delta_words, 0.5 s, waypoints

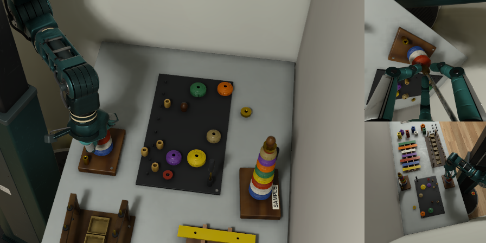R -201 1220 870, 6 88 47, 11 -47 88, 24, tips 0 -17 151, 18 11 153, -19 11 152. Base. Camera 1332, 1 81 59, 100 -1 0

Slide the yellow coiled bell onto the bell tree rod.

R left 1 up 3 near 9 open 25t500482501i512507500m488507500 B500500500
